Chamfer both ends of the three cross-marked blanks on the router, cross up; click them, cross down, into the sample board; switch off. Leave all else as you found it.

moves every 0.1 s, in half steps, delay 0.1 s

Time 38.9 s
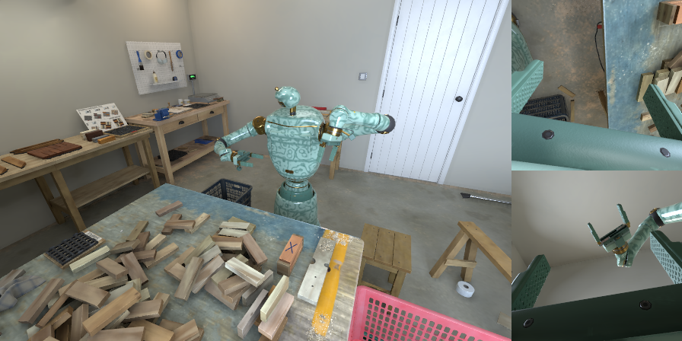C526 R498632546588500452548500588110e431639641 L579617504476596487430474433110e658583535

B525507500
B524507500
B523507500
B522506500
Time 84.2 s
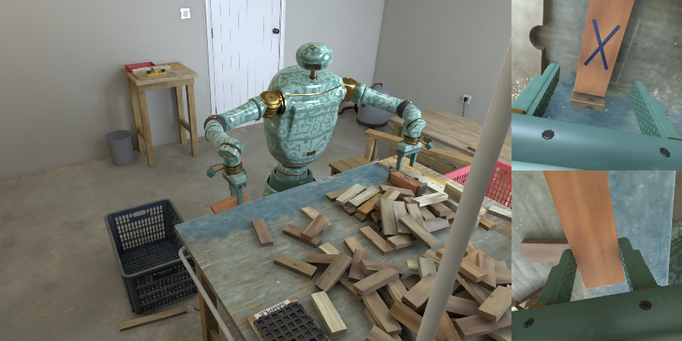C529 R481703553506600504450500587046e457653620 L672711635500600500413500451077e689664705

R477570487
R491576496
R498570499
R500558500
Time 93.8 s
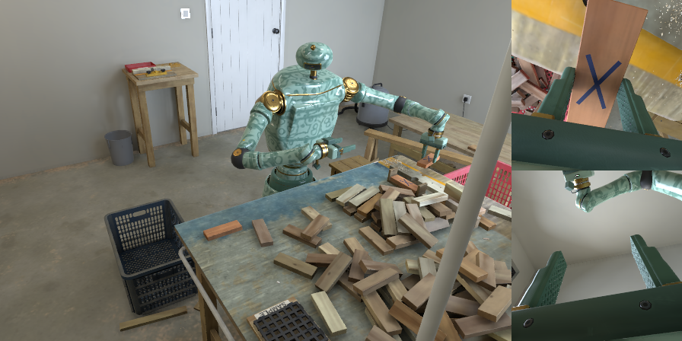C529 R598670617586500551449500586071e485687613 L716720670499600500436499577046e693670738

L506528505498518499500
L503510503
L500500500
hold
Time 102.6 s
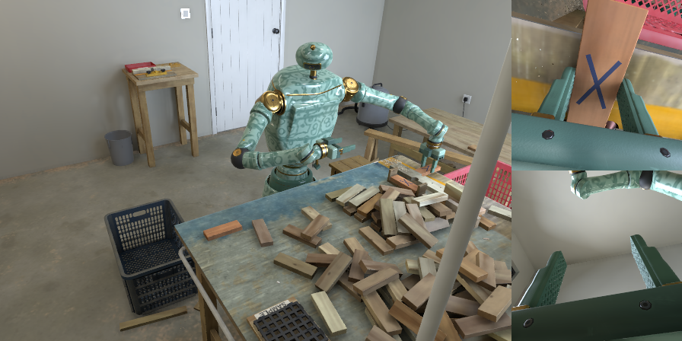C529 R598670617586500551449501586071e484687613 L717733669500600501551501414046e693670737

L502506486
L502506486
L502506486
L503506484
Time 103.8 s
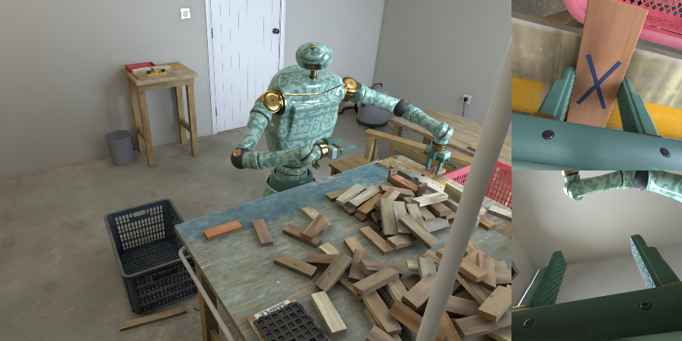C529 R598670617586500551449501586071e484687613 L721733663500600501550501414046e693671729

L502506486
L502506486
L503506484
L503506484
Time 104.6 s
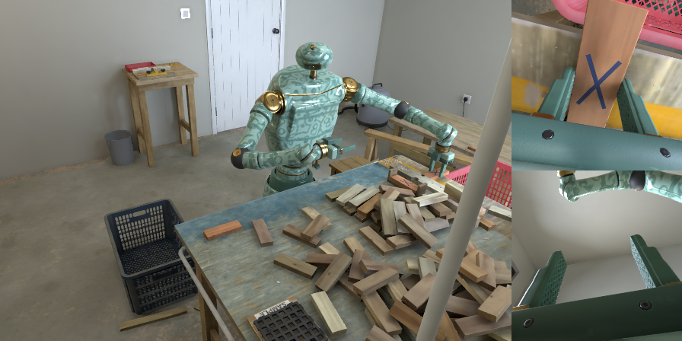C529 R598670617586500551449501586071e484687613 L723733659500600501551501414046e692672724

L503506484
L503506484
L502506486
L500506489
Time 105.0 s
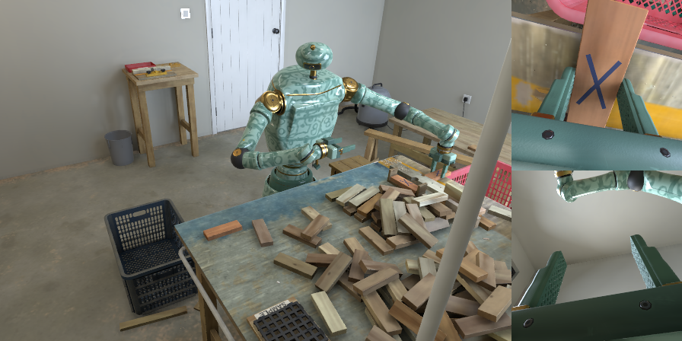C529 R598670617586500551449501586071e484687613 L724733657500600501551501414046e691672720

hold
hold
hold
L501486498499500502500
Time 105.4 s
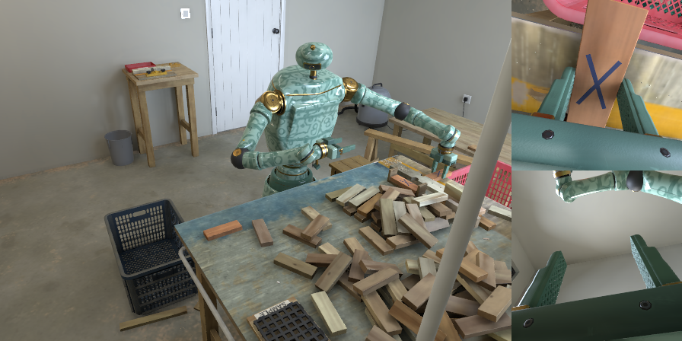C529 R598670617586500551449501586071e484687613 L725733656500600501551501414046e691672719

L502464501498500504500
L496440500497500507500
L483426499493500510500
L466412493490502517500
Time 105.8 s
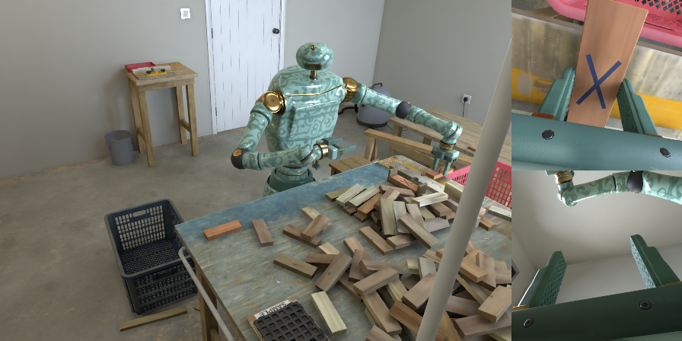C529 R598670617586500550450500586071e484687613 L725726655498600499551501414046e692669720

L449400490487502525500
L429402483483502532500
L409412479481502537500
L389428474478500543500
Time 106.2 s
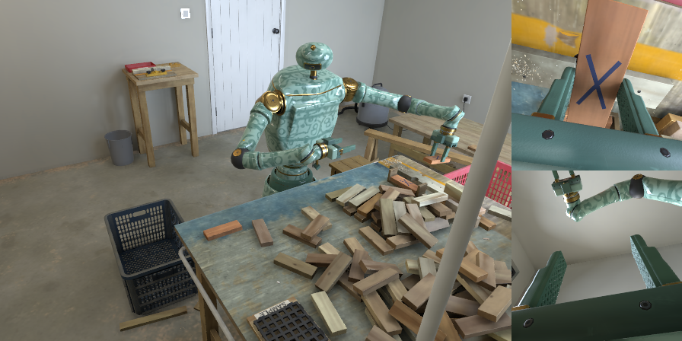C529 R598670617586500551449500586071e484687613 L715707653482598489551500414046e694663724

L375442470477500547500
L365454468474502548500
L359460467473502549500
L357468466472502551500
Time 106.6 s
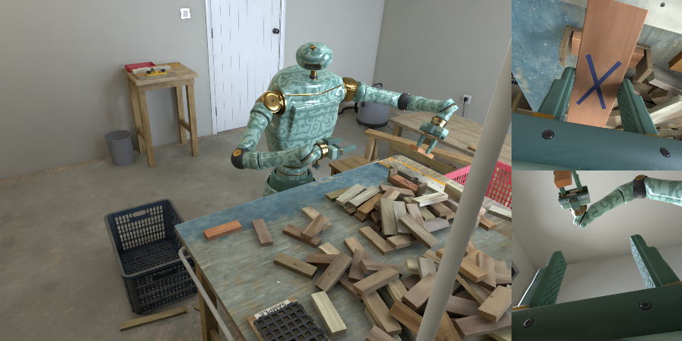C529 R598670617586500551449500586071e484687613 L690694646454585473550500414046e695662729

L355472465472502551500e488552512
L355474465473500549500e482560505
L357474466473500549500e477566498
L359474467473500549500e469572490
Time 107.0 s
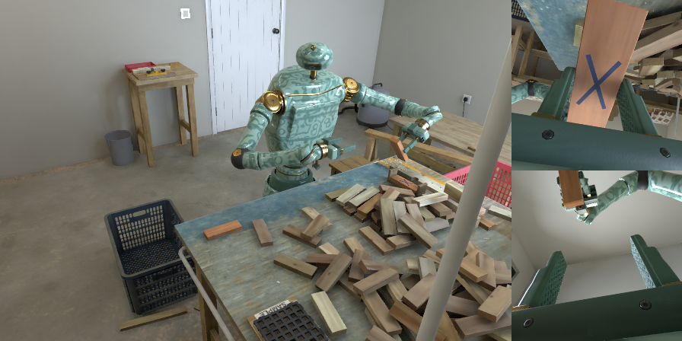C529 R598670617586500551449500586071e484687613 L660688638428557459550501413046e693672731

L361476468471500549500e459582484
L366476470472500547500e451586478
L380478474477500542500e443586474
L408482480483500534500
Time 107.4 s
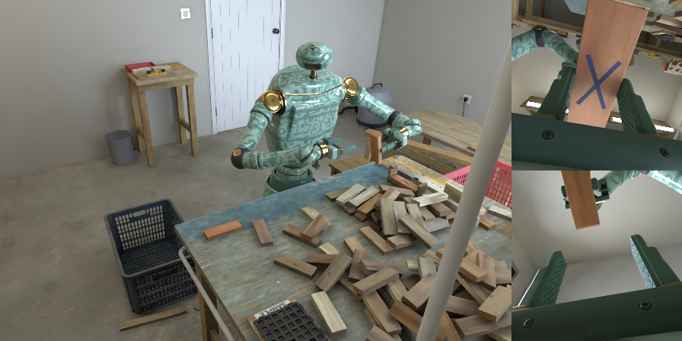C529 R598670617586500551449500586071e484687613 L631683630415521452549501413046e685688727

L439486485487498523500
L470494493492498512500
L489498500
hold
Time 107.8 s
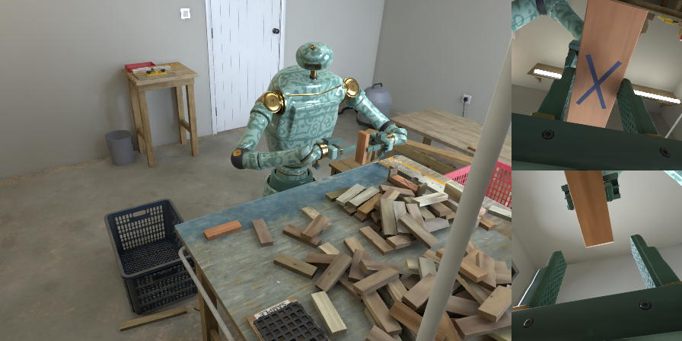C529 R598670617586500551449500586071e484687613 L617681627413501450550501413046e677699723

hold
hold
hold
hold
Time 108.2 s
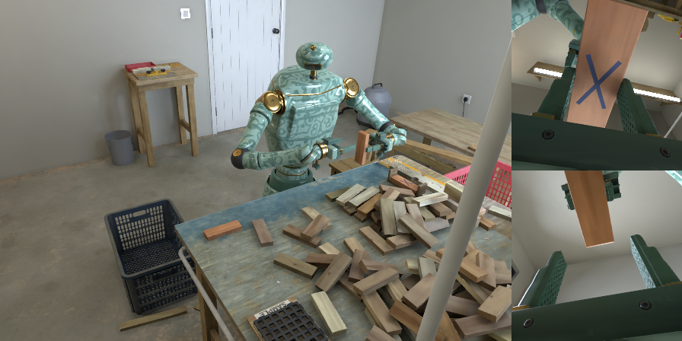C529 R598670617586500551449500586071e484687613 L617681627413501450550501413046e676699723

R516504509
R533508519
R549510527502502501500
R556512532
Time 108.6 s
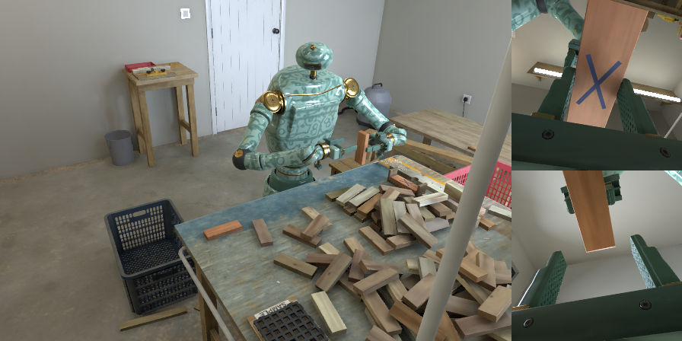C529 R601671619586500551449500586071e487688613 L617681627413501450550501413046e676699723

R552508530
R545504527
R535502520
R528500517500500500500
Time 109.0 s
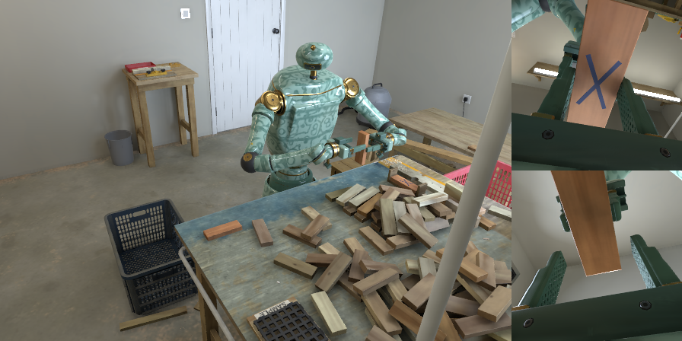C529 R612673625587500550450499587071e496691611 L617681627413501450550501413046e676699723

R516498509
R506500505
hold
hold
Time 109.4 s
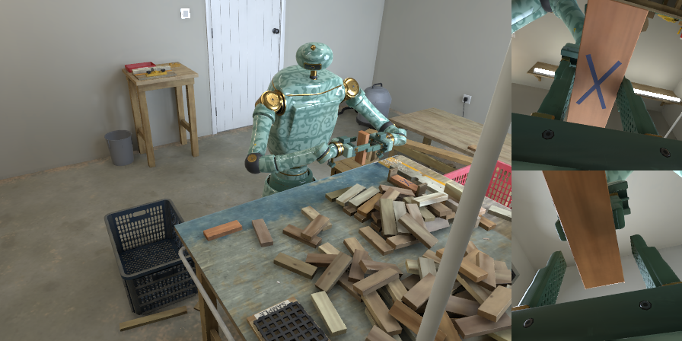C529 R616673627587500550450499587071e499691611 L617681627413501450550501413046e676699723

R499498502500500500460
R499498502500500500460
R500498500500500500460
R499498502500500500490
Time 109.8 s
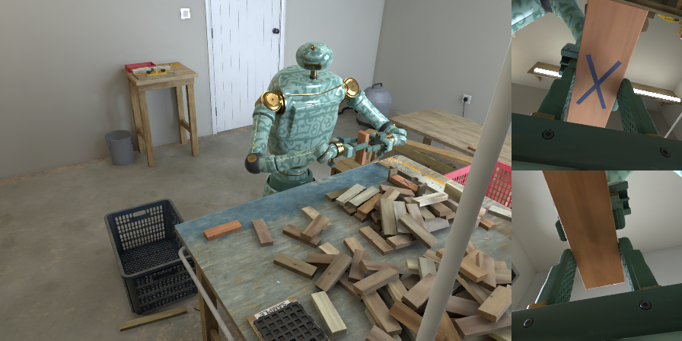C529 R616673627587500550450499587046e499691611 L617681627413501450550501413046e676699723

R499498502500500500490
R499500502500500500490
hold
hold
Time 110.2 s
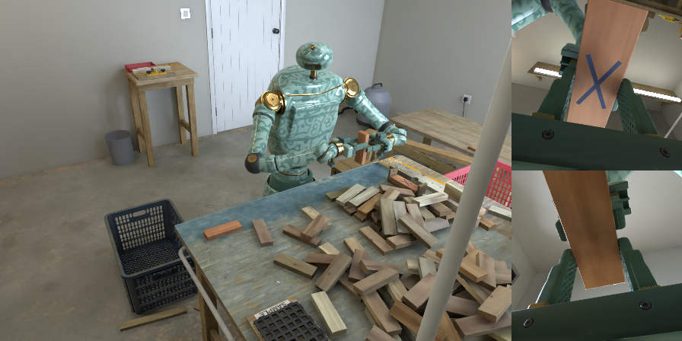C529 R616673627587500550450499587046e499691611 L617681627413501450550501413046e676699723

hold
hold
hold
hold
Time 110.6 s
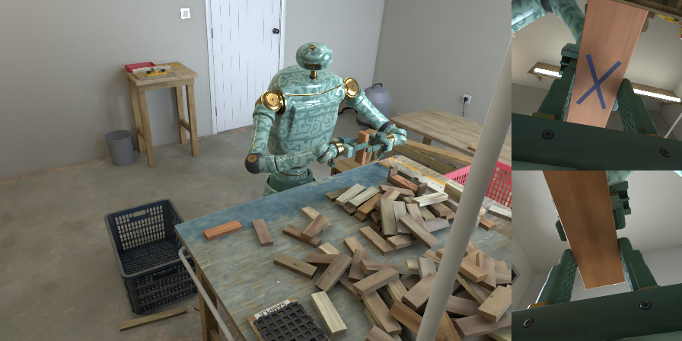C529 R616673627587499550450499587046e499691611 L617681627413501450550501413046e676699723

hold
hold
L500498500500500500531
hold
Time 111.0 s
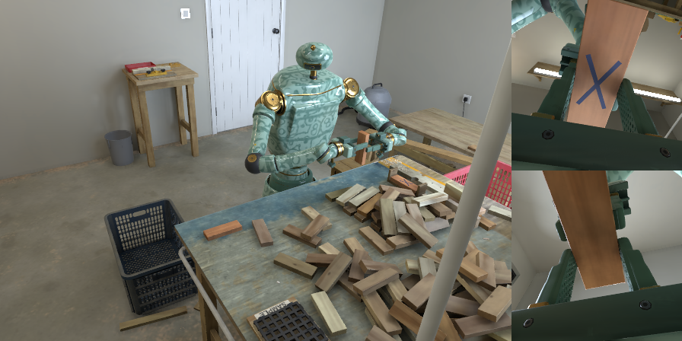C529 R616673627587499550450499587046e499691611 L617681627413501450550501413046e676699723

hold
hold
R491498496498500499500 L506500507
R472498485497500501500 L528500517499500497500
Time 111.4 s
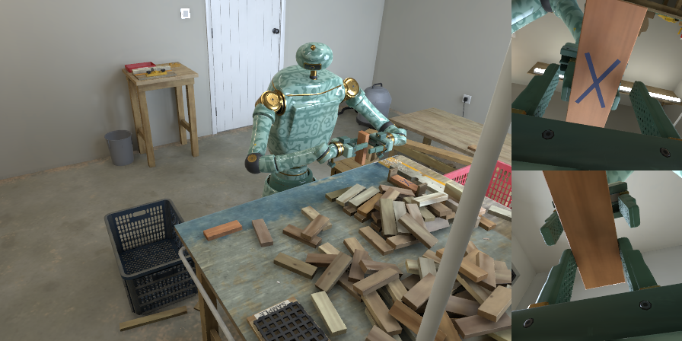C529 R616673627587500550450499587046e499691611 L617681627413501450550501413077e676699723

R444504473488498503500 L549510522495502482500
R418514458469496510500 L567530522485508451500
R397522447451492517500 L575546514478516427500
R384526441437486522500 L575554508475522414500
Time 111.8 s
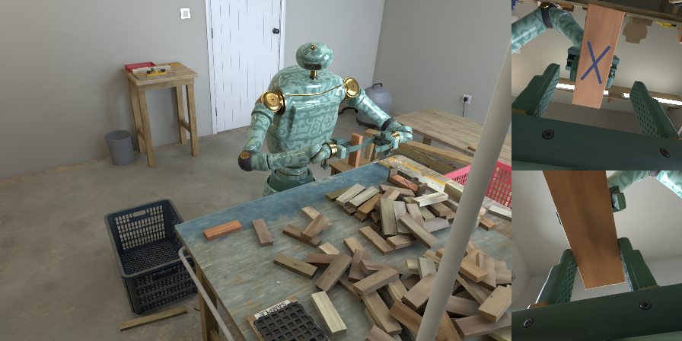C529 R606675621586508550449507586046e490687611 L626684631413513452547489412077e681694727

R377530438431482526500 L574558505476528412500
R372532433430478530500 L574556505479532411500
R371532431430474530500 L573554504482536413500
R369532430431470530500 L573552504487542417500
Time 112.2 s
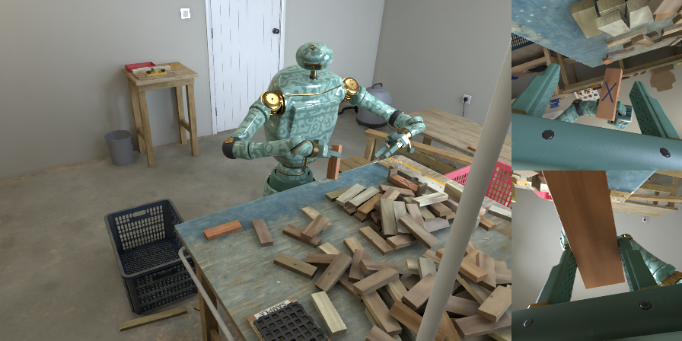C529 R581682608576546546436536568046e474672611 L642696632428557462510454412077e687683723

R367532429432466533500 L573550504492550420500
R366532428437460537500 L573548504500556423500
R363530429444452541500 L573546504507560426500e491480448
R363530429450448543500 L570542505514560434500e486486448
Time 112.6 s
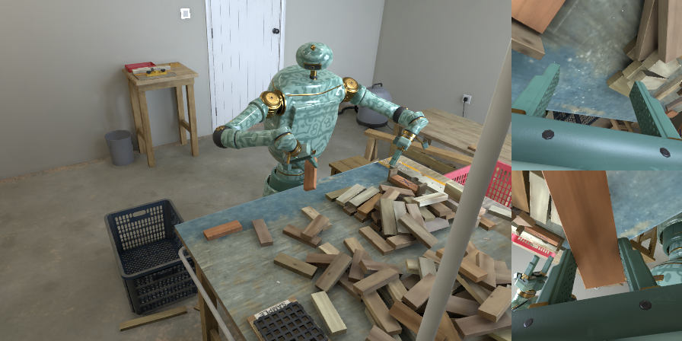C529 R553689592552579531415545529046e465661614 L658707634461589478452460422077e689676715

R368530432452448542500 L561536506517554444500
R381528438458452540500 L544526505514542458500
R398530445466454537500 L527516503512526474500
R411538453472454533500 L511506500505512489500
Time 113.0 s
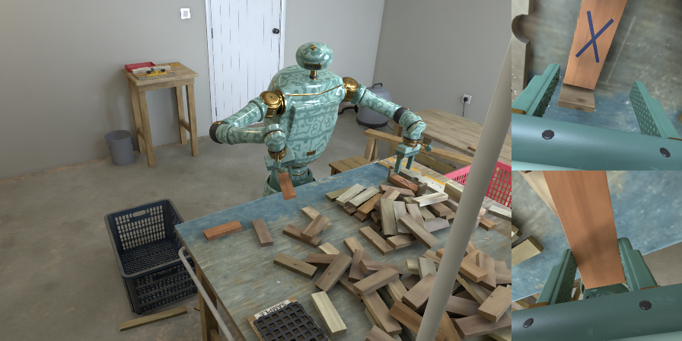C529 R527695577519597513404521483046e462657616 L671715635495600498416495446077e687673706

R432546465480458526500
R466548483488466512500
R489542495496476505500 L499500502
R498522499
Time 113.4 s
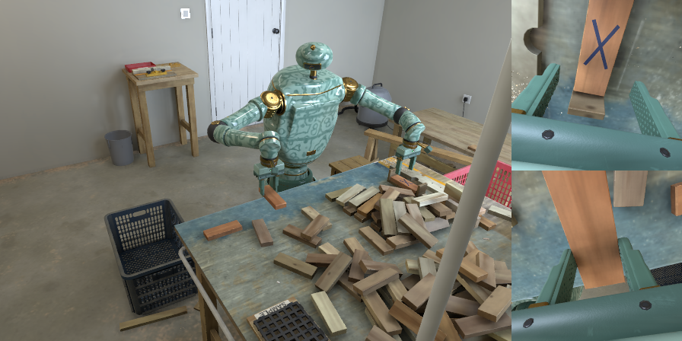C529 R513704569501600501411501454046e460658618 L672715635500600500413500450077e686673705

hold
hold
hold
hold
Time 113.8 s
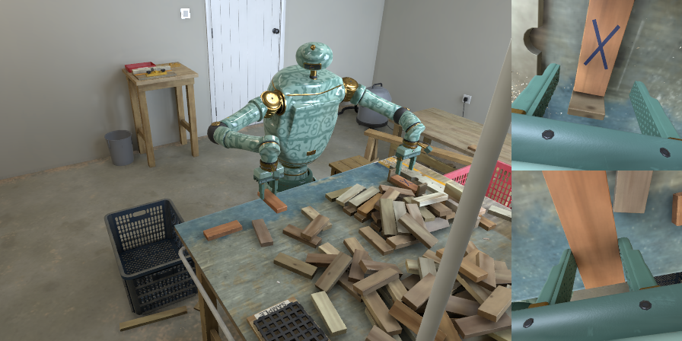C529 R513707569500600500414500450046e460659618 L672716635500600500413500450077e686673705

hold
hold
hold
hold
